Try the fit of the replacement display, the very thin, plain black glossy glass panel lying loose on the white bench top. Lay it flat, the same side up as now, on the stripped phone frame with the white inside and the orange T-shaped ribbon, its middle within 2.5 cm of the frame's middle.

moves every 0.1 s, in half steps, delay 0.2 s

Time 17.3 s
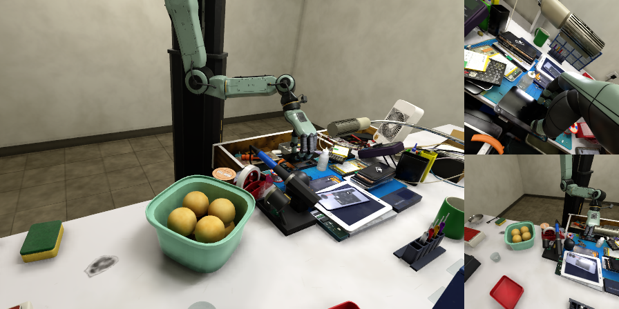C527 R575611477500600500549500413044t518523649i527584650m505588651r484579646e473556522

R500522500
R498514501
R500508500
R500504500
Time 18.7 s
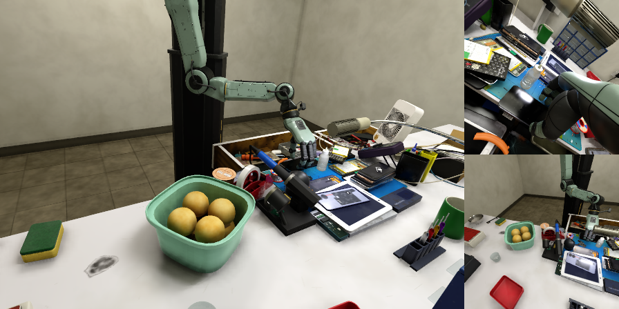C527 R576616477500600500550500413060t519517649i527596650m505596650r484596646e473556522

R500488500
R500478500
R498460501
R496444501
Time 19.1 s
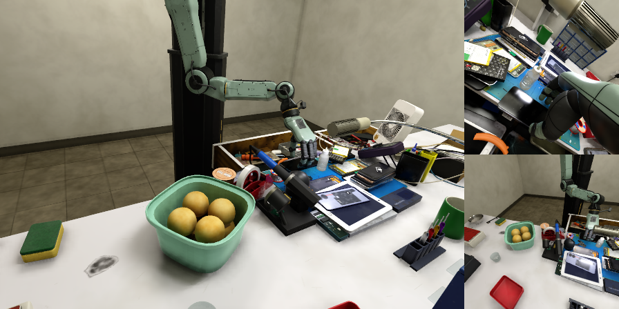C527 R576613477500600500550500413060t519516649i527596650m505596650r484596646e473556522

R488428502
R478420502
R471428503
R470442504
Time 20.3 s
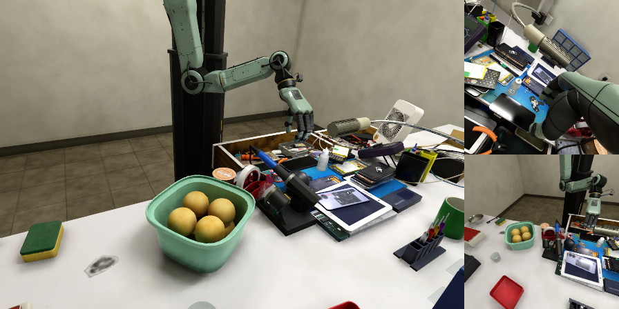C527 R567589479500600500550500413060t519516649i527596650m505596650r484596646e469557523

hold
hold
hold
hold
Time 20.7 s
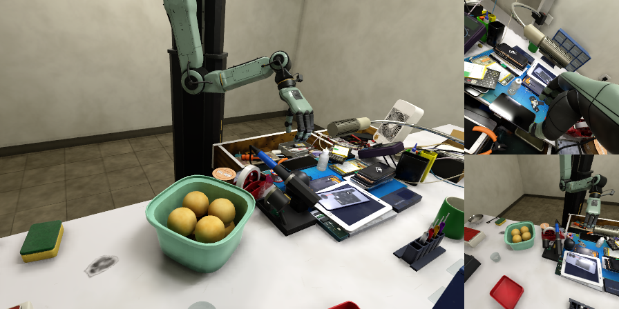C527 R567589479500600500550500413060t519516649i527596650m505596650r484596646e469557522

hold
hold
hold
hold
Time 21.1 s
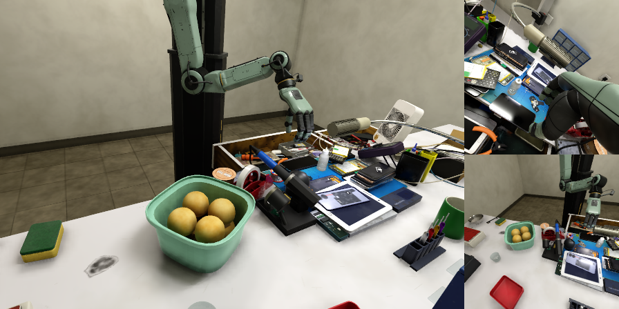C527 R567589479500600500550500413060t519516649i527596650m505596650r484596646e469557522

done
